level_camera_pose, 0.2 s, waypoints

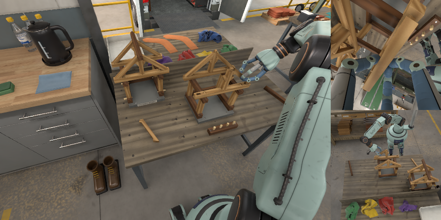R 360 469 554, -64 77 -4, 19 10 -98, 14, tips 0 -21 146, 8 9 142, -7 9 142. Base. Head -17 53. Camera 1526, 0 80 61, 100 0 0
R590617388436577496519510402014t500500500i500500500m500500500 B500500500 E500500

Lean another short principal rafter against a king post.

R590619388436577496519510402000t500514494i496492497m505492496
